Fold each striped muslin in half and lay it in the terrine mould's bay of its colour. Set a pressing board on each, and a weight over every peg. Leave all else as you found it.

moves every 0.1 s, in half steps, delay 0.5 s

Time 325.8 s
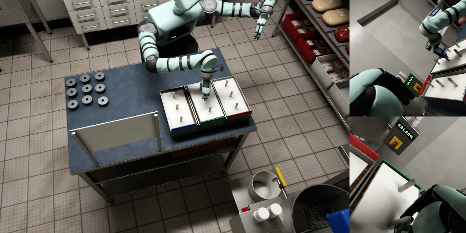C560 R539774438496600504492504400001t513529604i513548605m505538553e471751474 L608740512487590458529544585024t512479605i518443605m504443605e628764598

hold
R498494504
hold
R498496504499500498500
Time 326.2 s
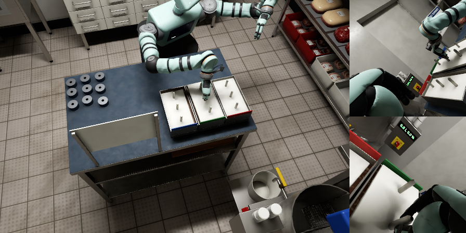C560 R539774437495600505493504400001t513529604i513548605m505538553e471751474 L608740512487590459529544585024t512479605i518443605m504443605e628764598

R498498504
R497498502497500499500
R497498502
R496498505497500499500
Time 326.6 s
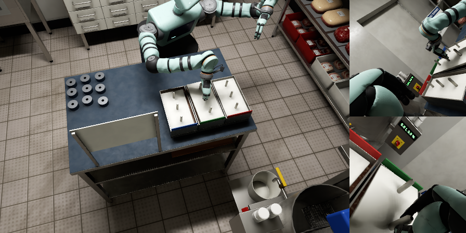C560 R539774437495600505493505400001t513529604i513548605m505538553e471751474 L608740512487590459529544585024t512479605i518443605m504443605e628764598

R496500505496500498500
R497500502
R498500504
R498502504
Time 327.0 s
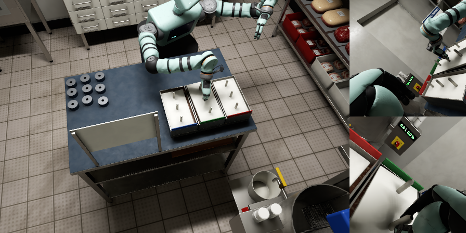C560 R539775437496600504493503400001t513529604i513548605m505538553e471752474 L608740512487590459529544585024t512479605i518443605m504443605e628764598

R499504503
R499502503
R497502502
R497502502
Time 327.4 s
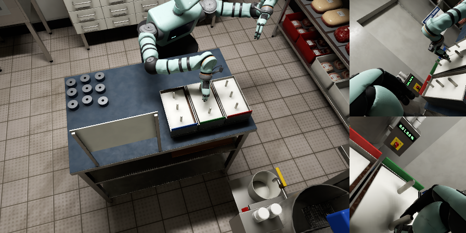C560 R539777437497600502493502400001t513529604i513548605m505538553e470753473 L608740512487590459529544585024t512479605i518443605m504443605e628764598

R498502504
R498504504t502514495i502488495
R497504502
R497502502
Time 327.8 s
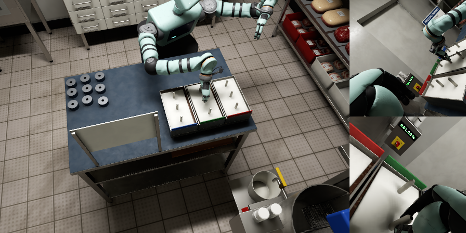C560 R539779438497600502493502400001t513529604i513548605m505538553e470754473 L608740512487590459529544585024t512479605i518443605m504443605e628764598

R498502504
R499504503
R498494501
hold
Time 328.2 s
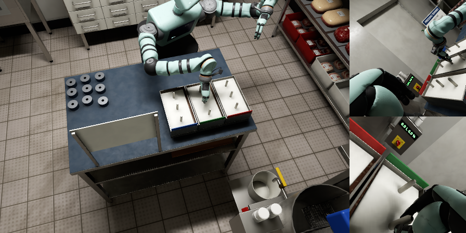C560 R539781438497600502493502400001t513529604i513548605m505538553e469755473 L608740512487590459529544585024t512479605i518443605m504443605e628764598

hold
hold
hold
hold
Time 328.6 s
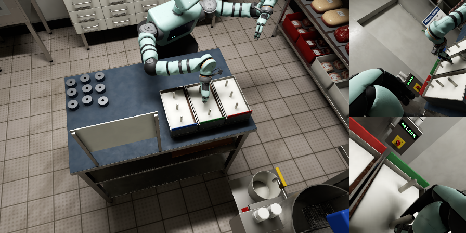C560 R539781438497600502493502400001t513529604i513548605m505538553e469755473 L608740512487590458529544585024t512479605i518443605m504443605e628764597

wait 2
R498500504t502510497i502490497
Rt501503499i501497499
R498500501t500499500i500501500
Rt500498500
Ri499502500
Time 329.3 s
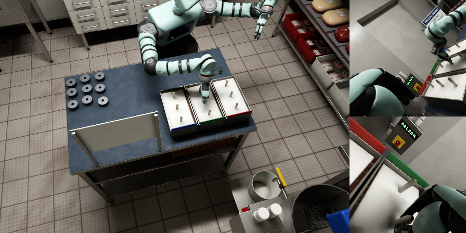C560 R539781438497600502493502400001t513529604i513548605m505538553e469755473 L608740512487590458529544585024t512479605i518443605m504443605e628764598

Rt500498500
Rt500494500i500507500m500500501
Rt500494500m500500503
Ri500505500m500499503
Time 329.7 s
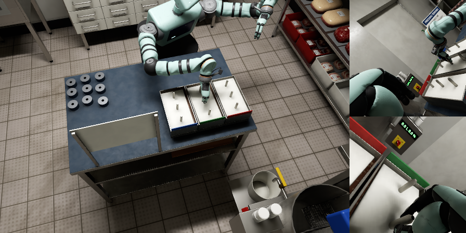C560 R539781438497600502493502400003t514528604i513550605m505538553e469756473 L608740512487590458529544585024t512479605i518443605m504443605e628764597

Rt499498501m500499506
Rm500500504
Rm500501503
Rm500500502
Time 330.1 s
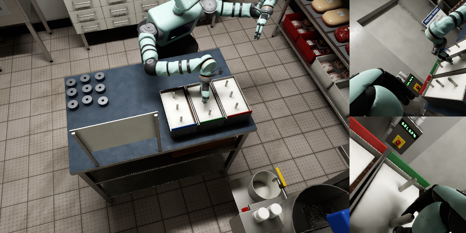C560 R539782438497600502493502400011t513523604i513555605m505538554e469756473 L608740512487590458529544585024t512479605i518443605m504443605e628764597

Rm500500502
Rm500500502
hold
R497492502m500500501
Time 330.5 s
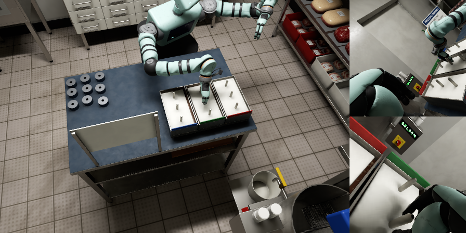C560 R539782438497600502493502400014t513521605i513557605m505537560e469756473 L608740512487590458529544585024t512479605i518443605m504443605e628764597

R497488502
R498482504m500500501
R498476504i499501500
R498466501
R496462500t500499500i500501500
R489464504
R477466504t500498500i500501500
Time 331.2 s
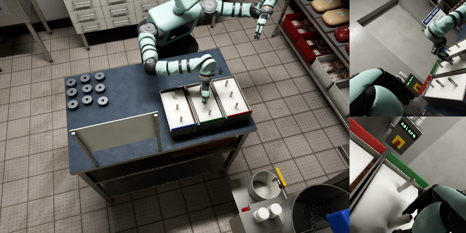C560 R539781438497600502493502400014t513521605i513557605m505537562e469755473 L608740512487590458529544585024t512479605i518443605m504443605e628764597

R460470502499504498500i500502500
R442478503499506498500
R427486505499508498500t500497500i500503500
R413490506499508498500t500498500i500501500
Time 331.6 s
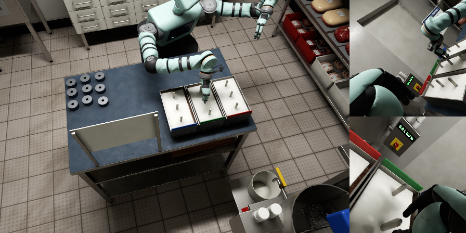C560 R538773438497600502493502400015t513520605i513558606m505537562e470750474 L608740512487590458529544585024t512479605i518443605m504443605e628764598

R406492506500508500500t500496500i500504500
R406494506500510500500t500499500i500501500
R406496506499510498500t501495500i500504500
R405496507500510500500t501498500i500501500
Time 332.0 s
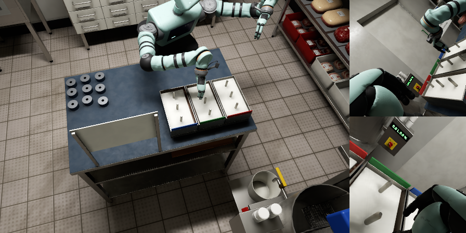C560 R528768438498600501490501400017t512519605i513560606m505537562e458747474 L608740512487590458529544585024t512479605i518443605m504443605e628764597

R405496507500510500500t500495500i500505500
R407498507500510500500t500499500i500501500
R408502509500510500500t500495500i500505500
R408504509500508500500t500498500i500502500
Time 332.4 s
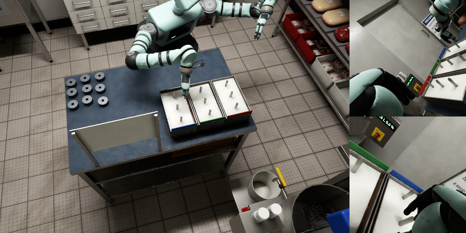C560 R508768439499600500484500401021t512516605i513563606m505537562e439746476 L608739512487590458529544585024t512479605i518443605m504443605e628764597

R408506509501508502500t500494500i500506500
R407506510501510502500t500498500i500502500
R408508512500510500500t500495500i500505500
R409508511500510500500
